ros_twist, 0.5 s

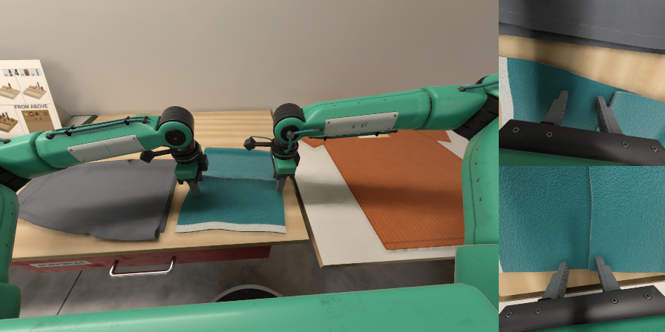R 466 -117 175, 0 -1 -100, 100 1 0, 44. L 466 135 176, 1 0 -100, 100 -1 1, 44. Base. Camera 136 -5 588, 70 -4 -71, -6 -100 0

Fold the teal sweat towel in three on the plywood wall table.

right_twist: {linear: {x: -0.038, y: 0.007, z: 0.039}, angular: {x: 0.01, y: -0.03, z: -0.07}}
right_gripper: {position: 0.044}
left_twist: {linear: {x: -0.040, y: 0.005, z: 0.036}, angular: {x: 0.00, y: -0.02, z: -0.06}}
left_gripper: {position: 0.044}
cmd_vel: {linear: {x: 0.000, y: 0.000}, angular: {z: 0.000}}
